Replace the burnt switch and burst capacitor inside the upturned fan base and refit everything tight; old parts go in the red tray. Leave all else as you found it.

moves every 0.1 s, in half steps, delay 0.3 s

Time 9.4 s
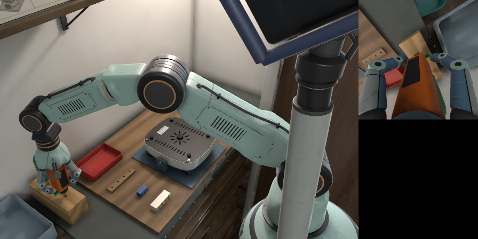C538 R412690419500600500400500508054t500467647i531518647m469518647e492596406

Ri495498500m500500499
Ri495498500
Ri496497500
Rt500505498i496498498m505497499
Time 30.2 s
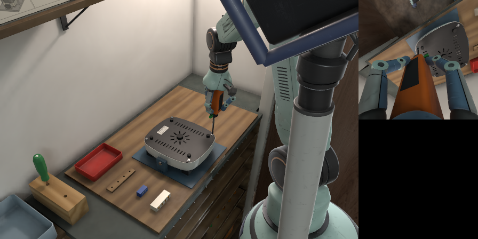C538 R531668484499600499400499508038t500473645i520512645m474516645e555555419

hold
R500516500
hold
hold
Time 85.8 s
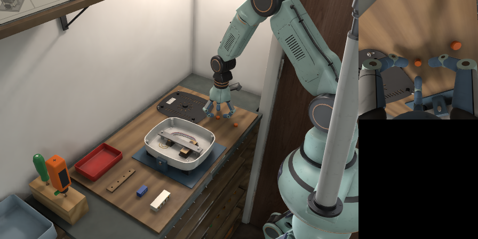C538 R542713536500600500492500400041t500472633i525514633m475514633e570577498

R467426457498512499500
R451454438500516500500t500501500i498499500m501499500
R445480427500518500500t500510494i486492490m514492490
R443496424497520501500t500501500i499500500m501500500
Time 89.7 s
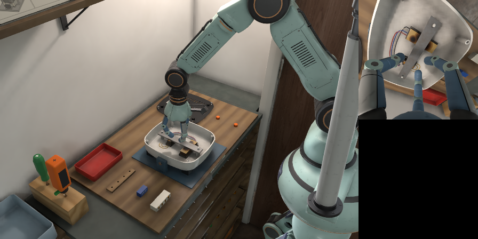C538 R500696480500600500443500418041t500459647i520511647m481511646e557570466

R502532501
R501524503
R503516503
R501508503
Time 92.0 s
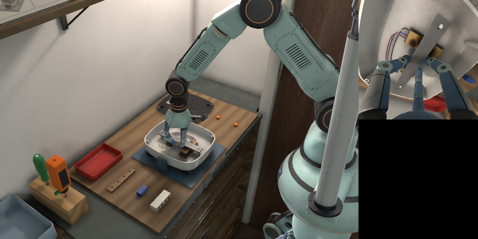C538 R500703481500600500443500418026t500472650i515510651m485510650e554573467

R500476500
R500488500
hold
hold
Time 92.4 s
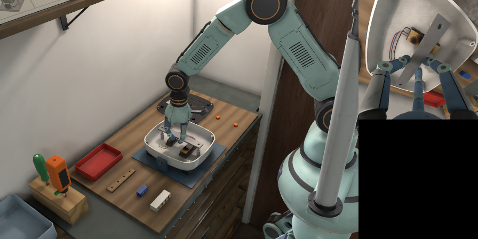C538 R500696481500600500443500418026t500472650i515510651m485510650e557570466

hold
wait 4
R520498521
R542498542499500502500
R566496562
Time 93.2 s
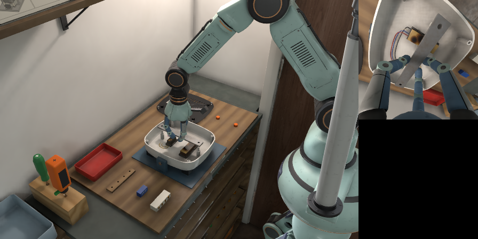C538 R500696481500600500443500418026t500472650i515510651m485510650e557570466

R582496577
R590498584500502500500
R589498586
R589496586
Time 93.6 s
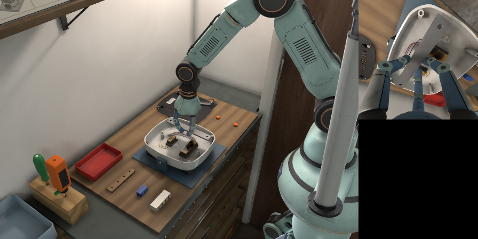C538 R513695493499600499443499418026t500472650i515510651m485510650e565566472

R591496587500500500500
R588498583
R581500579500502500500
R568510567
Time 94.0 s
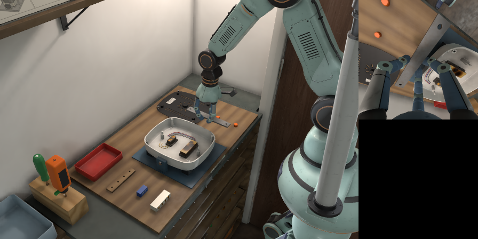C538 R532695511498600498442497418026t500472650i515510651m485510650e574564479

R555524551
R533546532
R515564517
R506570507
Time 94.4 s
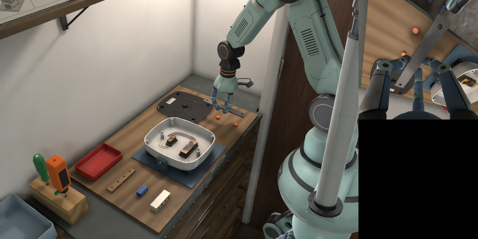C538 R546697524497600498442496419026t500472650i515510651m485510650e579564485

R502562501
R500546500
R500526500
R501512498
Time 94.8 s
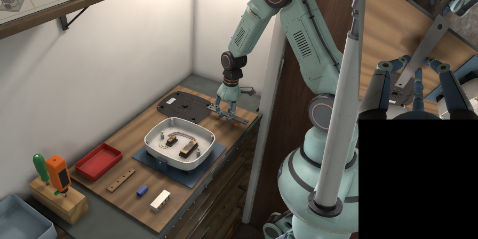C538 R550712528498600498442497419026t500472650i515510651m485510650e574573496

hold
hold
hold
hold
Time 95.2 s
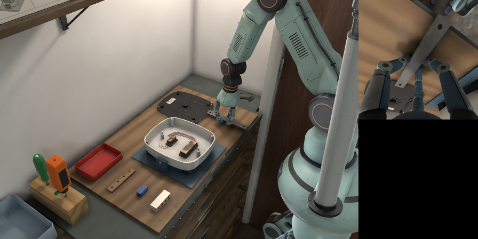C538 R550715528497600498442497419026t500472650i514510651m485509650e572575497

hold
hold
Rt500493499i505503500m495503500
Rt500495498i504502499m496502499
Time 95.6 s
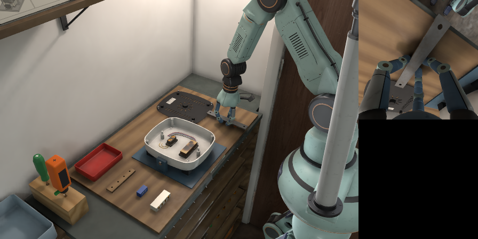C538 R550715528498600498442497419026t500472650i514510651m485510650e572575497

Rt500495498i504502500m496502500
Rt500493499i505503500m495503500
Rt500491499i504502499m496502499
Rt500492499i505502499m496502499
Rt500496499i505501499m496502499
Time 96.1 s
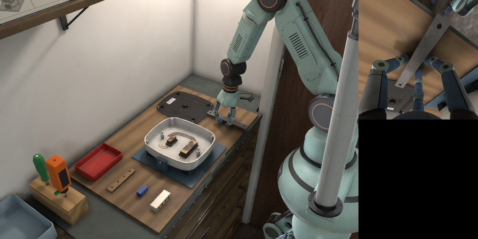C538 R550716528498600498442497419036t500466648i518512650m481512650e572575497

Ri505502499m497502499
Rt500501500i503501499m498501499
Ri501500499m500500499
Ri499499499m500499499
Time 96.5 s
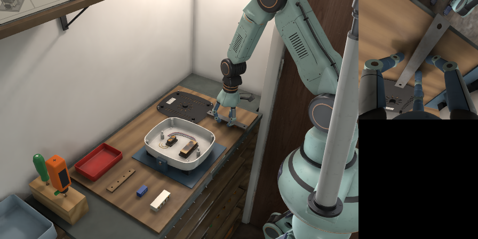C538 R550716528497600498441497419049t500458647i524514649m476514649e572575497

Ri499499499
R498498499i499500499
R496478499
R497452497
R499430497
R501418498500498500500
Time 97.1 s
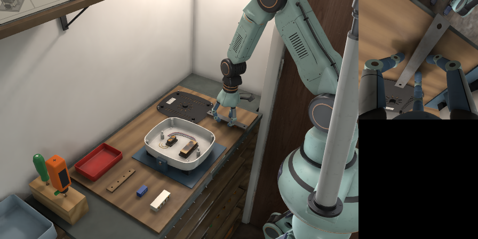C538 R549715527498600498442497419049t500459647i524514647m475514647e573574496

R495422490500490500500
R485436479500480500500
R472464461500466500500
R465488448501454498500
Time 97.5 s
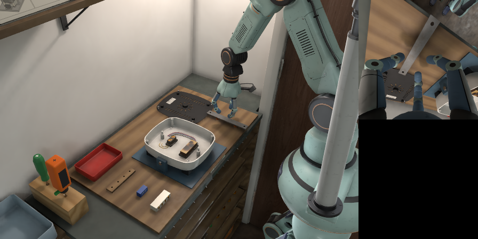C538 R549699527497600499443497418049t500459647i524514647m475514647e580564486

R459500441501448498500
R457504438502448501500
R458504437502448501500
R458502437500448500500
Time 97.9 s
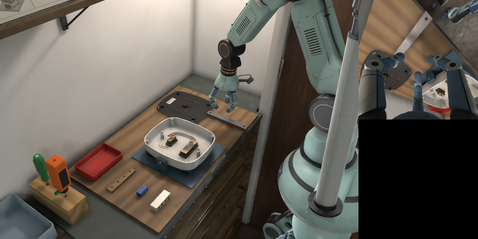C538 R543693518498600499467498406049t500459647i524514647m475514647e579561479

R457502438500446500500
R459504439500448500500
R459504439500448500500
R457502438500448500500
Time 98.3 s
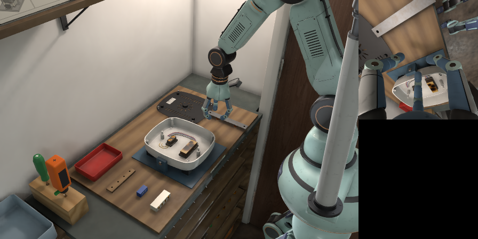C538 R534693504499600499507499400049t500459647i524514647m475514647e575561474

R457502438500448500500
R458504437500448500500
R460504437500448500500
R460502442500450500500
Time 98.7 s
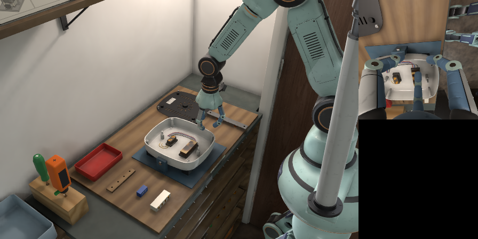C538 R525694491500600500544500410049t500459647i524514647m475514647e571562469

R468502451500458500500
R476502463499468502500
R485502479499482502500
R495500492500494500500
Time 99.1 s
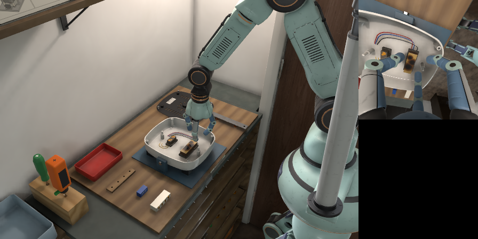C538 R516695479500600500575500434049t500459647i524514647m475514647e566563464

R499500497498498499500
hold
R500500500500500500500
hold
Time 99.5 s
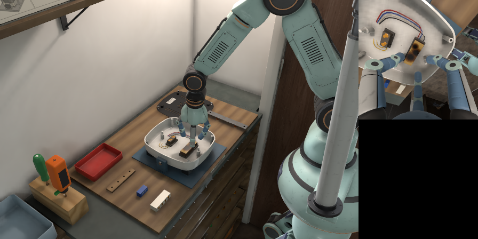C538 R513695475500600500582500443049t500459647i524514647m475514647e565564463

hold
hold
hold
Ri487492500m514493500
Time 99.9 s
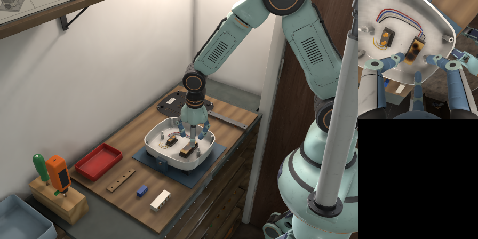C538 R513695475500600500582500443049t500459647i524514647m475514647e565564463

hold
Ri488493499m512493499
hold
hold
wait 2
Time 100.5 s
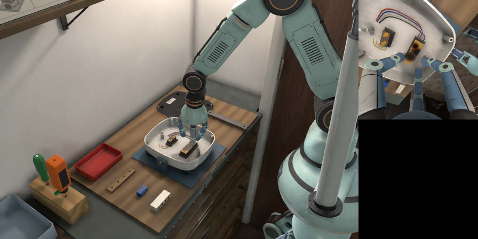C538 R513695475500600500582500443029t500459647i512507647m488507647e565564463

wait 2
R500520500
R500540500
R498550499
R498546499
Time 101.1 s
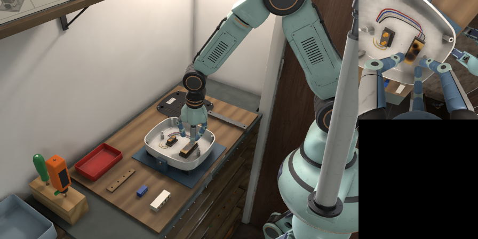C538 R513695475500600500582500443027t500459647i510506646m490506647e565564463

R497536501
R499524502
R497512501
hold
